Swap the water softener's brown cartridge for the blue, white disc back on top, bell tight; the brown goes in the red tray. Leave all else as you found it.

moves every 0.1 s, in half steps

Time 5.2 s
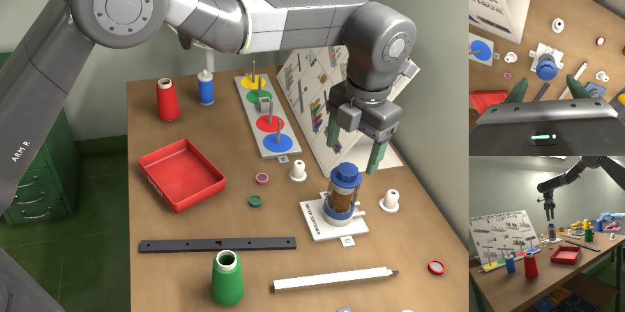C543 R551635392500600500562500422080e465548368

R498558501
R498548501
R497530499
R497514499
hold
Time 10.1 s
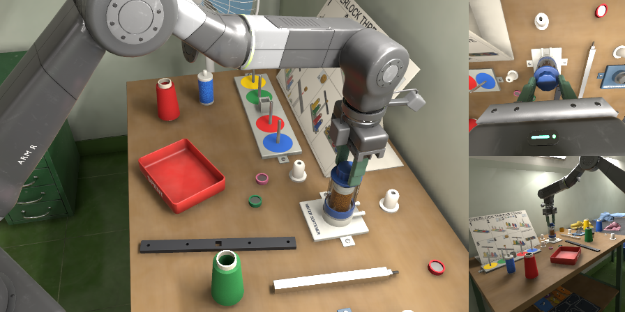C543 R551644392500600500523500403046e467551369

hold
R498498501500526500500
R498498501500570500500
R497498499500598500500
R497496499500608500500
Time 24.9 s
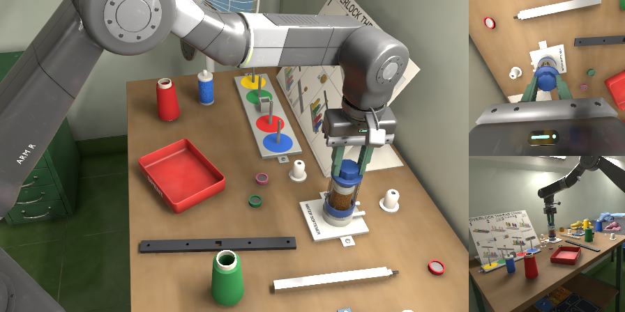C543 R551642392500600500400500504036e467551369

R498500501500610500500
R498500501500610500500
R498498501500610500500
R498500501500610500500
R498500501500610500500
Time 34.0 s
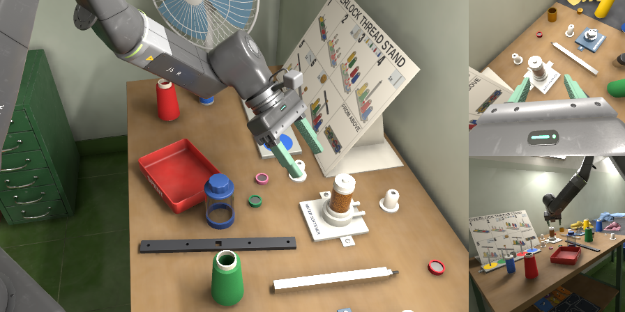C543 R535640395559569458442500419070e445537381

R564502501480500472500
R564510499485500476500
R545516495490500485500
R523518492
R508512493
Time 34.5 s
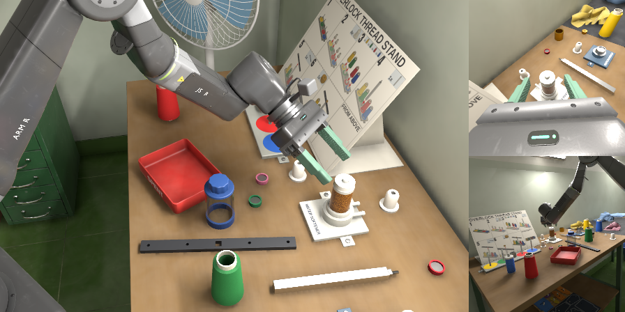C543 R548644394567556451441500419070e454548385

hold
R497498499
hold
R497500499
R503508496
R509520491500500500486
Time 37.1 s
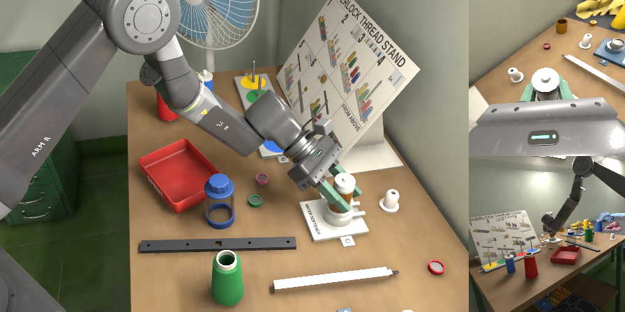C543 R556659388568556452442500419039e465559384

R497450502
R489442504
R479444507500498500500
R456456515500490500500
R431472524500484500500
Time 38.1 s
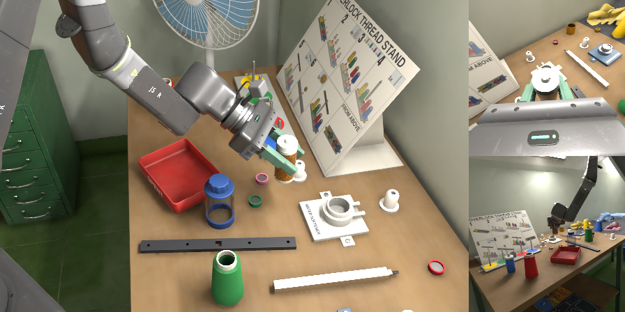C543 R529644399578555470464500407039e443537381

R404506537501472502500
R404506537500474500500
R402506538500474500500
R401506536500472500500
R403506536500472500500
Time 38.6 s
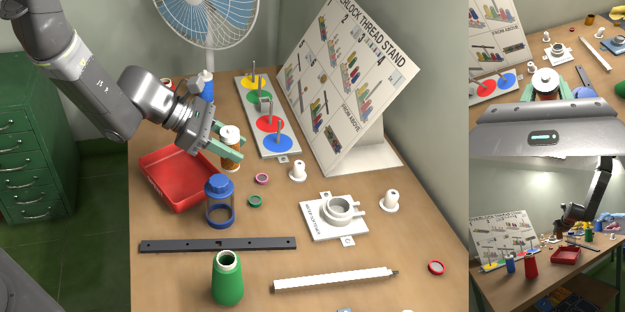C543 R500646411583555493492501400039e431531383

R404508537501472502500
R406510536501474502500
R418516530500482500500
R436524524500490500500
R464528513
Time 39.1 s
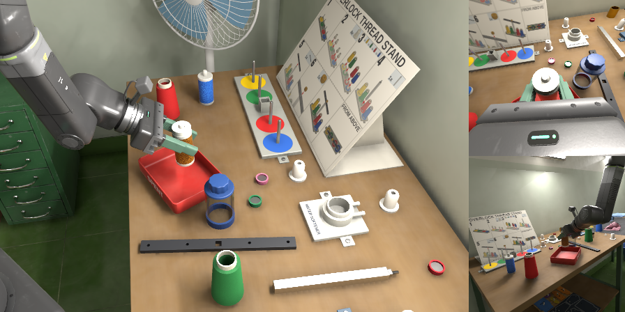C543 R477650420583555510511501401039e422531389

R489526504500498500500
R499516498
hold
hold
R499498498
R499500498
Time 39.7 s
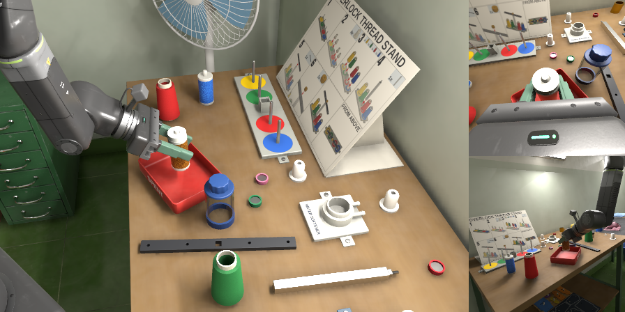C543 R475654420583555510512501401039e423534392

R500512500
R502526499
R502536499
R499540498498500501500
R499532498
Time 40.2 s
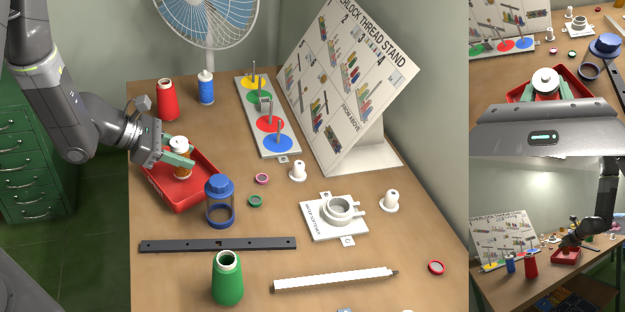C543 R476661420583556510512500401039e427540398

R499520498500500500510
R499508498
hold
hold
hold
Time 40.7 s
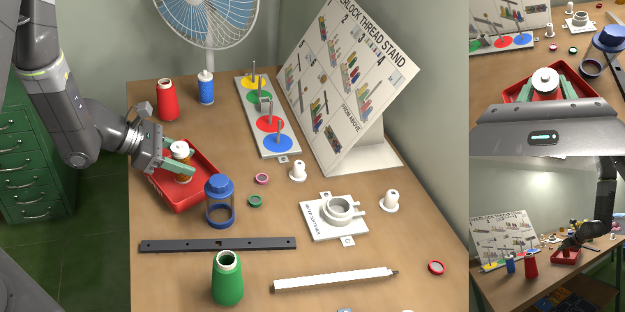C543 R476664421583556510512500401049e429542400

hold
hold
hold
R492486498500500500521
R486472496
R482458496
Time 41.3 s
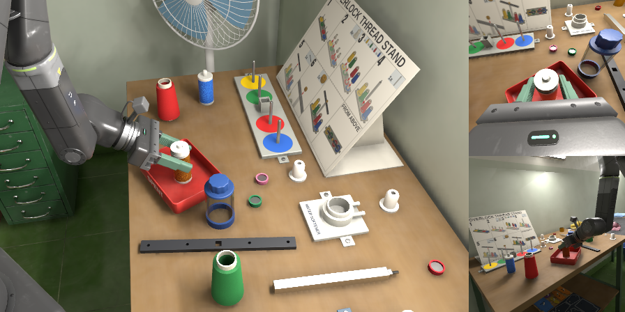C543 R474660420583556510512500401049e426540398

R482448496
R484434504500500504500
R488424511499500510500
R491422521498498513500
R493430533497498515500
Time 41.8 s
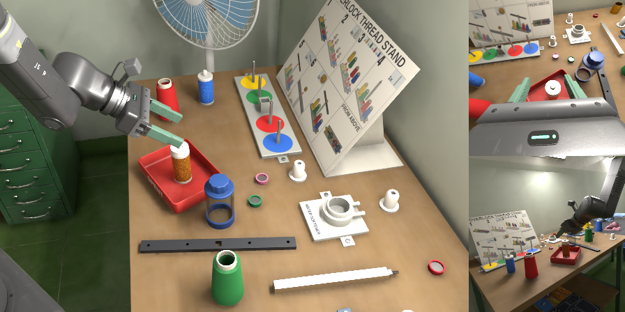C543 R471642424578562510513500401070e413525383

R496442546497498515500
R498456558499498514500
R500470571499500514500
R503480580497500515500
R504492589496498518500
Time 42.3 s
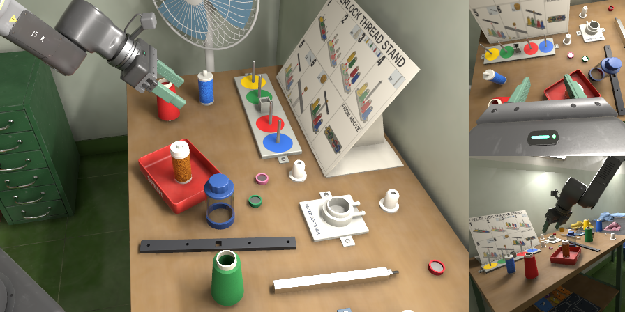C543 R471632443567573509514500401070e406522381

R506502597497496520500
R508512601497498520500
R510518600497498520500
R509518598497498520500
R509516598497498520500
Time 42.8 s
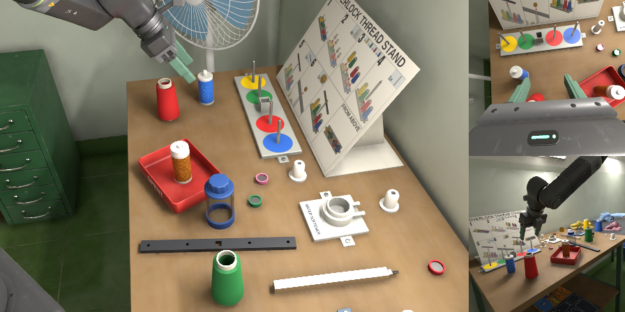C543 R473637471552585508516499401070e409533397

R509518598497496520500
R509522595499496519500
R511524585499498514500
R513528568499500507500
R511528540
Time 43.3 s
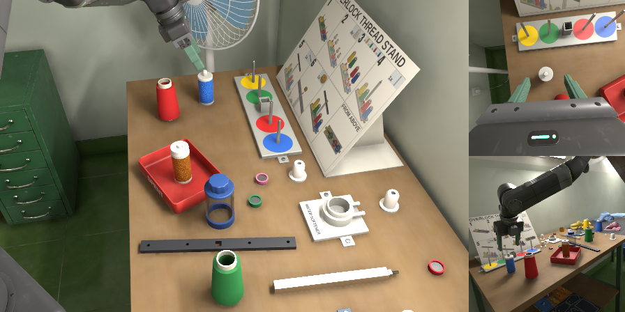C543 R476644494540591506518499402070e414551414

R507524512
R503512498
R503504496501500502500
hold
hold
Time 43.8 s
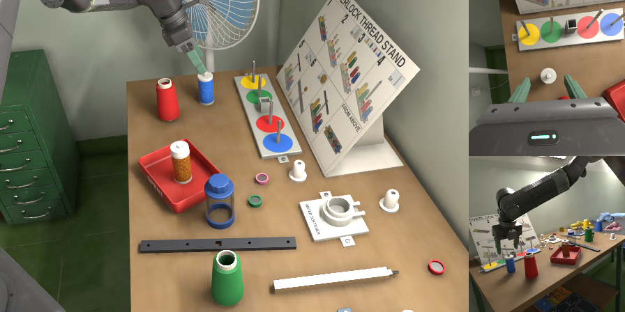C543 R477647495540592507518500402070e416555416

hold
hold
R501496497
hold
hold
R501498497
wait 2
R503510496
R506526494500500500486
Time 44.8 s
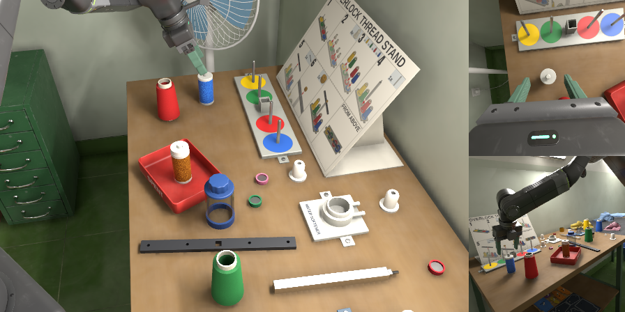C543 R478649495540592507518500402070e416555417

R513548495
R516562496502498499500
R515566498
R513560499
R512544500
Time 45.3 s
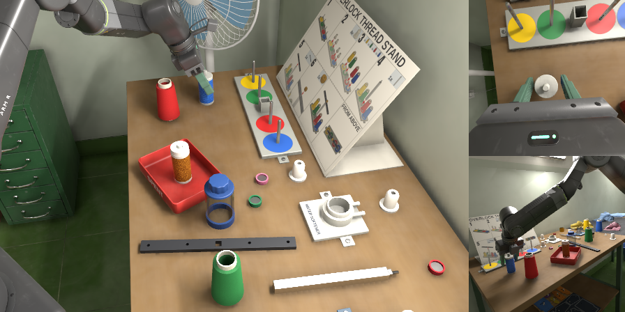C543 R481665494540591507518500402056e419563421

R508528498
R503512498
hold
hold
R501498497500500500472
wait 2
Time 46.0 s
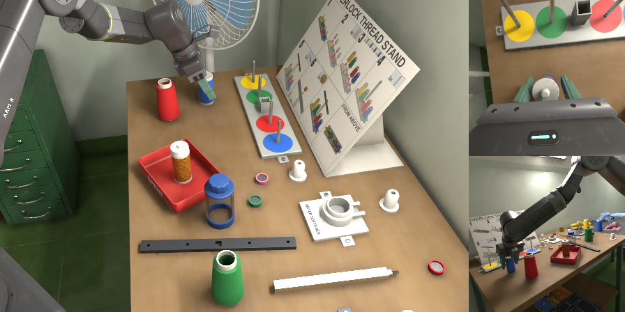C543 R482668495540591508518500402056e420566422

hold
hold
hold
hold
hold
R499484498
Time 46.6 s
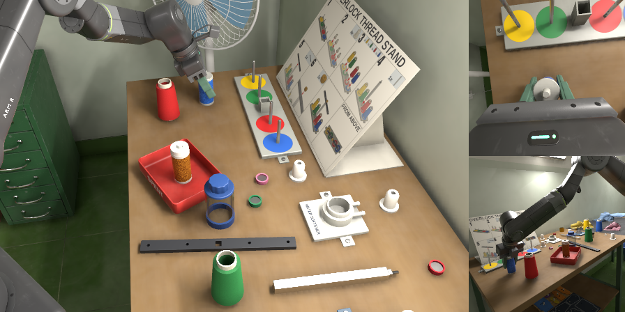C543 R482668495540591507518500402039e420566422

R499466498
R500444496
R502430492
R506426478500502500500
R514434463500504500500
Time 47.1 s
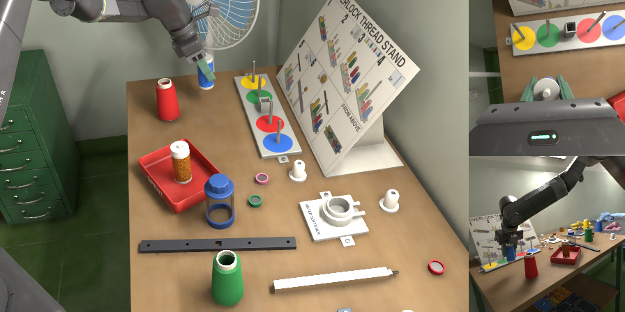C543 R483652492540591507518500402039e419557417

R523446442500506500500
R531458423500510500500
R535468410500510500500
R536478404500510500500
R540486402500512500500
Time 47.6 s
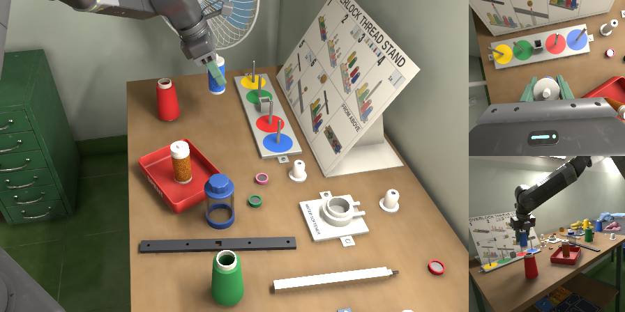C543 R492643469541591504509501400039e422543404

R540490402500512500500
R541492404500510500500
R543494405500510500500
R547494408497512499500
R550492408497512499500
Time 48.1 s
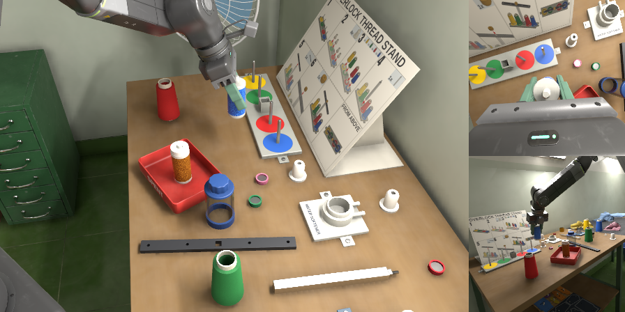C543 R503642446541591500499500400039e428535391

R554494413500510500500
R558492415500510500500
R562494418500510500500
R565492420500512500500
R567492424499512498500
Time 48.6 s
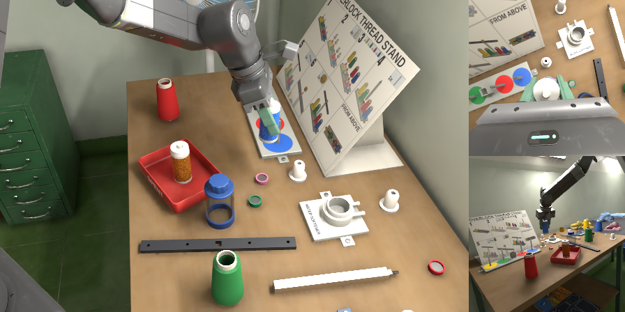C543 R522640421540591495488500401039e436533382

R569494427499510498500
R572494428500510500500
R575496429500512500500
R574502431499512498500
R572510432499510498500
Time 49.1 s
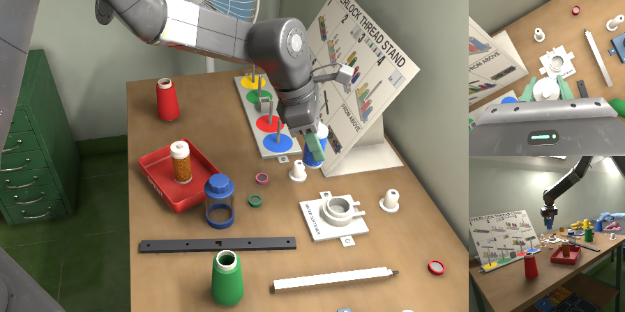C543 R542640401540591491478500402039e447536375

R565522439500508500500
R556532448500506500500
R539544463499506498500
R523554476
R509546491
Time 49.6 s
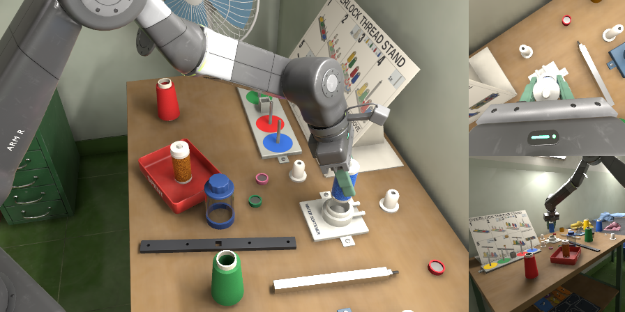C543 R554652391539591489473500404039e459545373

R501532497
R497516499
hold
hold
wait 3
R495496503
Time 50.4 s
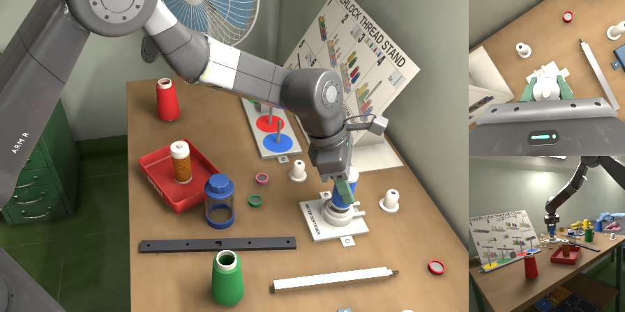C543 R554656391539591489473500404039e461547373

hold
hold
hold
R497500499
R497504499
R498508501
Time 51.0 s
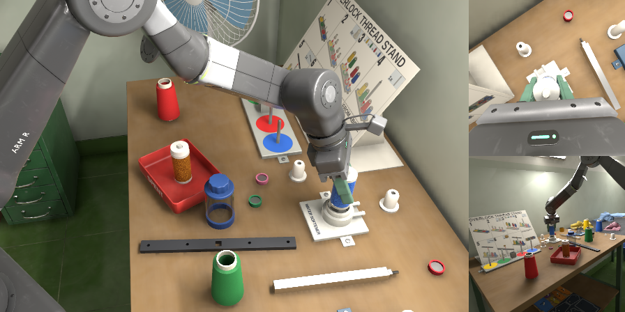C543 R554656391539591489473500404039e461547374

R498510501
R497510499
R497508499
R497508499
R497512499
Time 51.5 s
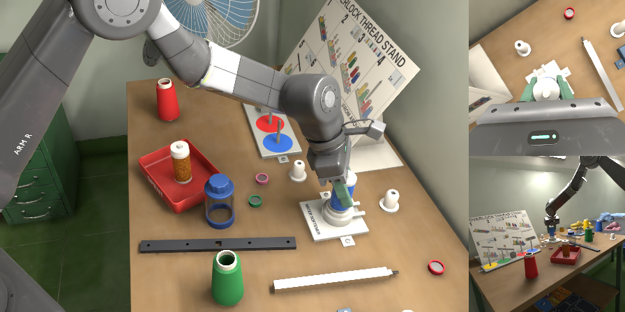C543 R554659391539591489473500404039e462549374

R497516499
R497522499
R497524499
R497524499501500502500
R497524499
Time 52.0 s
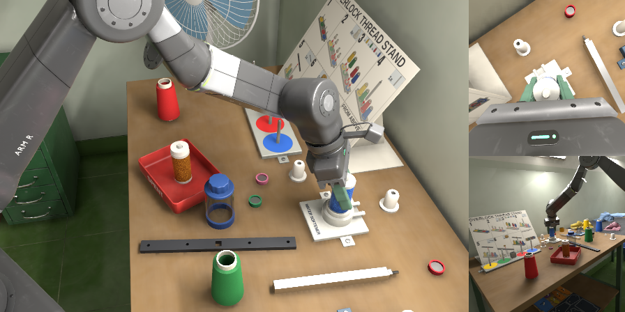C543 R554661391540591489473500404039e463550375

R497524499
R497526499
R497528499
R497528499
R497526499
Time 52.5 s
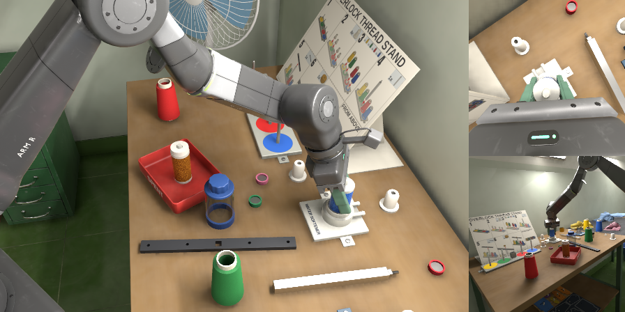C543 R554664391540591489473500404039e464552375

hold
R497520499
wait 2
R497514499
R497510499
R497504499
R497500499500502500510
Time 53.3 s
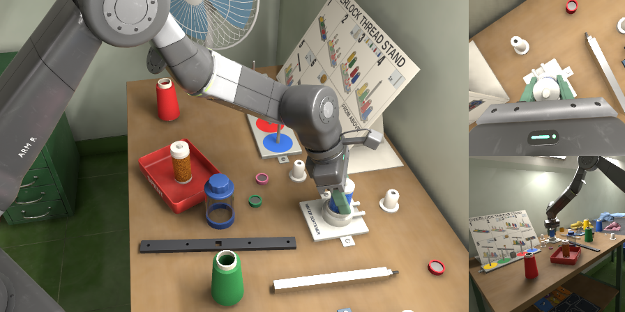C543 R554664391540591489473500404039e464552375

R497498499
hold
hold
hold
hold
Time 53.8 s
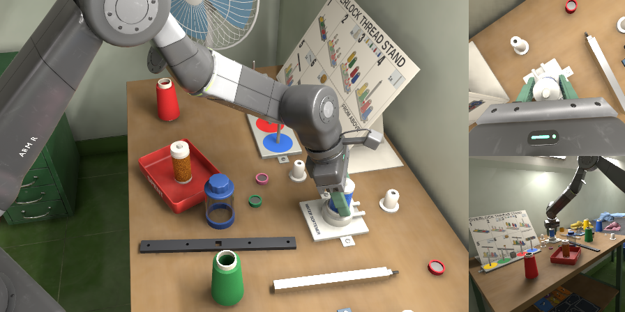C543 R554664391539591489473500404049e464551375

R496486500500500500521
R492470502
R486452503
R475442505500498500500
R456442511500496496500
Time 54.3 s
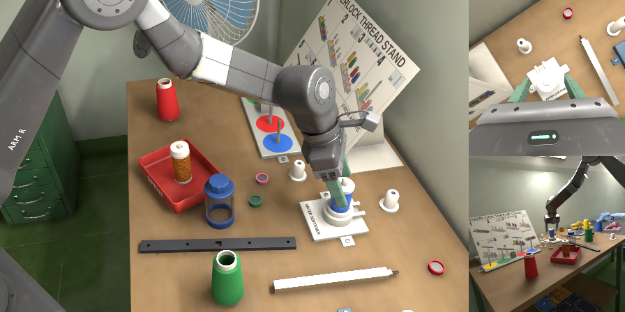C543 R550653392540591489474500404070e459545374

R436450520500494491500
R419460527499490487500
R412470526498488485500
R407478526499486482500
R408484528499486482500
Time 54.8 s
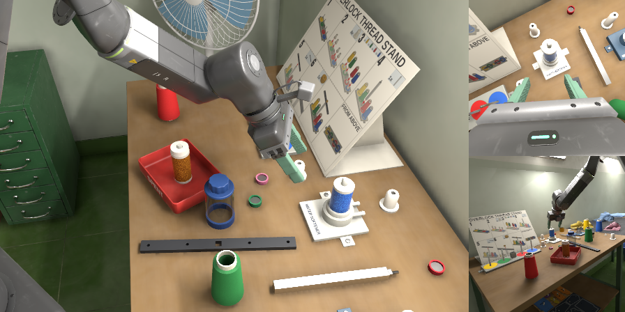C543 R528644399553584493484502401070e442531372

R406486529498488485500
R406486529498488485500
R406486529500486484500
R408486528500486484500
R408486528500488484500
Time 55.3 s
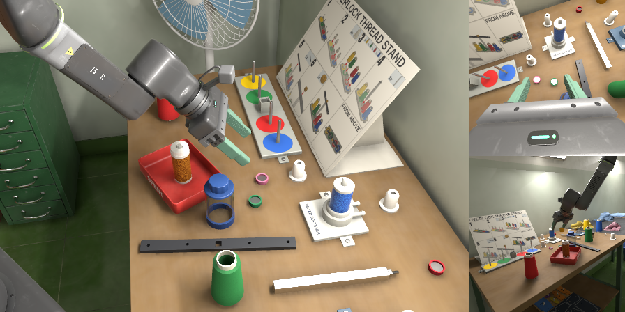C543 R502641408566575500497502400070e428524371

R408484528500488484500
R408484528500486484500
R409486530498486485500
R409488530498488485500
R411492529498490485500
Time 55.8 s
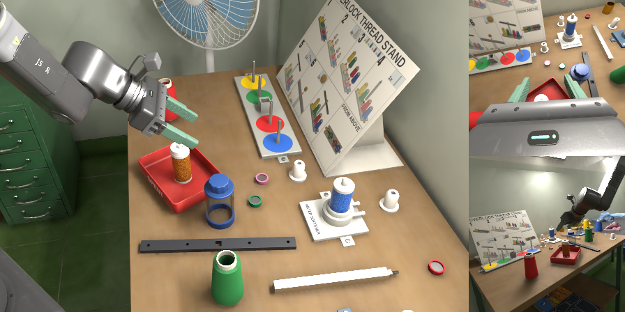C543 R477637416576564508509501400070e415520372

R429500524500492491500
R448510517500496496500
R477520508
R497524504
R504514500
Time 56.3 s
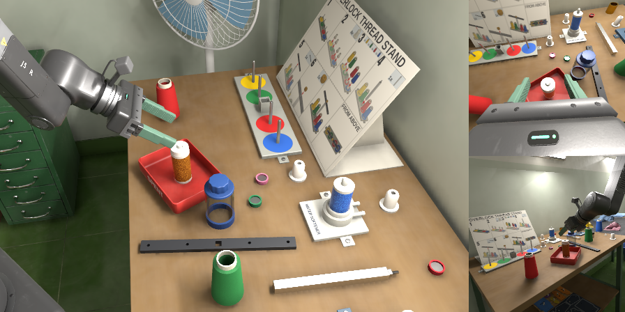C543 R468641420578561509512500401070e410522379

hold
hold
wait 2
R501500497
R503500496
hold
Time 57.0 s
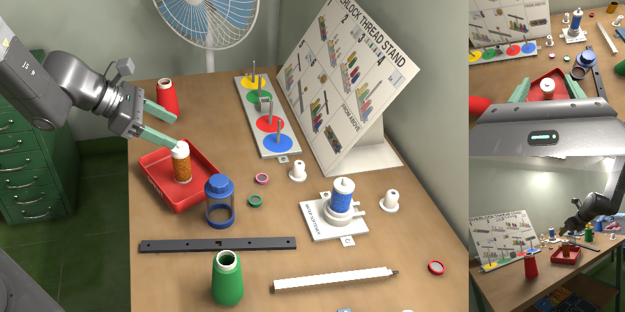C543 R468641419578561509512500401070e411522380

hold
R500500500
hold
R502504499
R502512499
R505522502500500500484
R510532501
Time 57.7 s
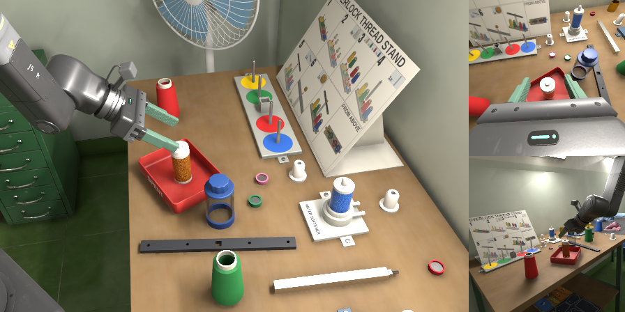C543 R469644420578562509512500401070e413524382

R510534501
R509526500
R504518500
R503514498
R501508497
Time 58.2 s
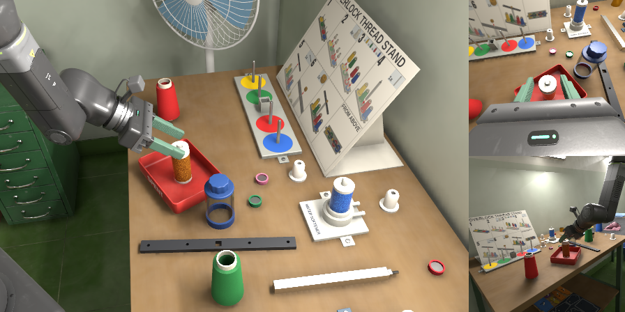C543 R471651420578562509512500401054e418529388

R501504497
hold
hold
R499498498500500500478
hold
hold
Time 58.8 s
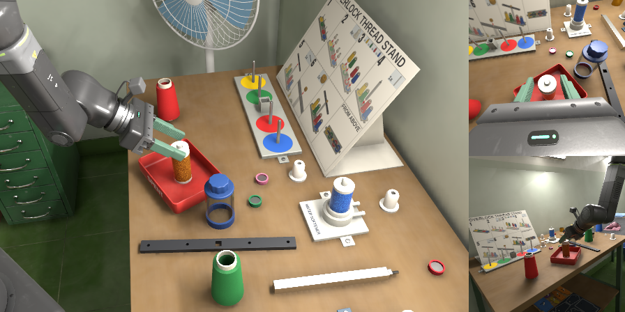C543 R472652420578562509512500401053e419529388

hold
hold
hold
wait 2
R499488498
R499478498
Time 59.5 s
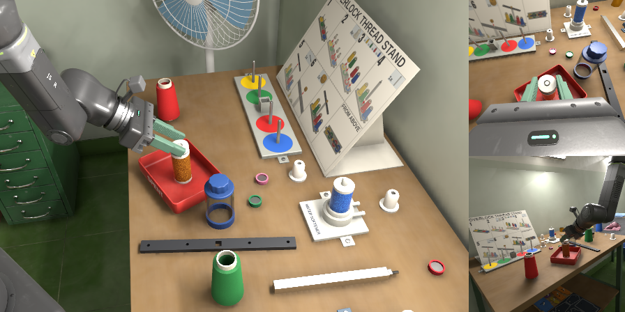C543 R472650420578562509512500401037e418529388

R501472497
R509468495
R536470487500502500500
R564474476500506500500
R585480469502512499500
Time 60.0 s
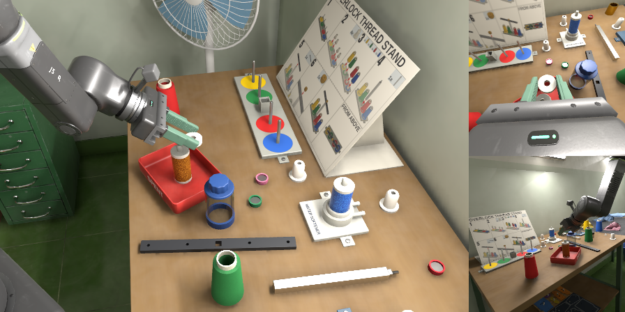C543 R482643416578562507508500400037e419525380

R593486466502514499500
R598490466500514500500
R597490464500516500500
R597490464499516498500
R597492464499514498500
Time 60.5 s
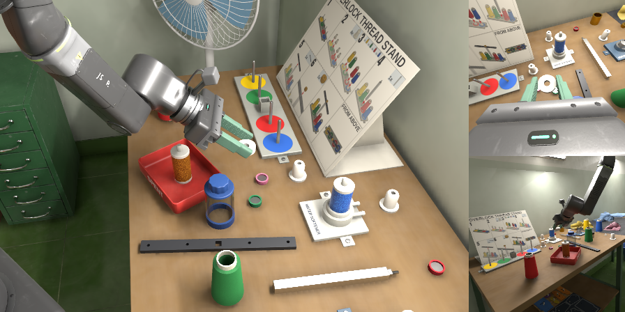C543 R509641407579562495494500400037e431527374

R597492464500514500500
R595492465500516500500
R595490465501516497500
R595490465501516497500
R594492464500514500500
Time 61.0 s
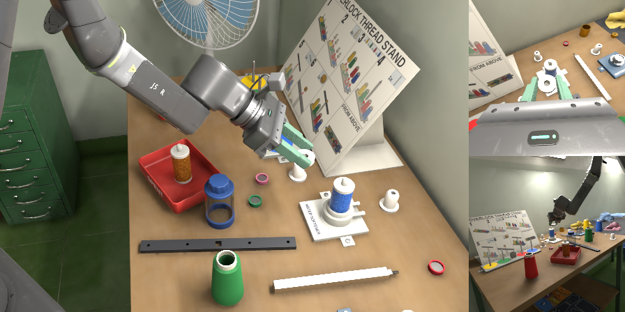C543 R534639398577562485481500402037e444532372

R591496466500514500500
R578504472499510498500
R562514479499506498500
R533520489
R509522495
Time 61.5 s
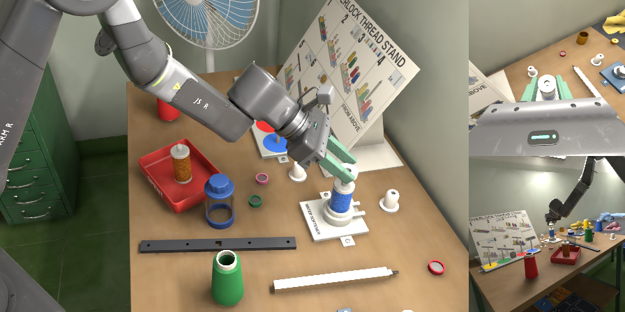C543 R553643391576562479473500404037e455540371

R498514501
hold
hold
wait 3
R496496500
R494496501
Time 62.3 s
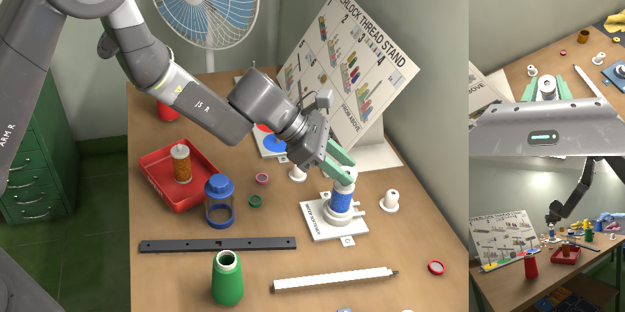C543 R553644392576562479473500404037e456541372

hold
hold
hold
R499506498
R500512496
R501516497
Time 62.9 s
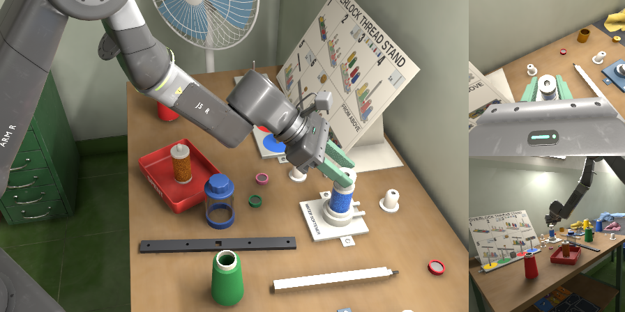C543 R553645391576562479473500404037e456542372

R499516498
R497514499
R497512499500500500510
hold
hold
